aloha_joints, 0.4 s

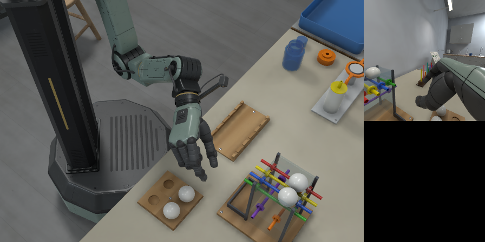R joints 56 9 121 -37 -68 66, 326 -561 932, 35 -62 -71, -51 -75 41, 28, tips 20 24 148, 20 89 150, 8 53 89, -13 49 79. Torso joints 523. Base. Camera 217 -1129 1903, 5 59 -80, 100 -9 -1
[0.983, 0.158, 2.115, -0.640, -1.178, 1.160, 0.24, 0.020, 0.024, 0.148, 0.020, 0.089, 0.150, 0.008, 0.053, 0.089, -0.013, 0.049, 0.079, 0.523, 0.000, 0.000, 0.000]

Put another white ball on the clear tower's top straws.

[1.030, -0.046, 2.110, -0.721, -1.030, 1.489, 0.24, 0.019, 0.024, 0.148, 0.020, 0.089, 0.150, 0.008, 0.053, 0.090, -0.013, 0.049, 0.080, 0.523, 0.000, 0.000, 0.000]
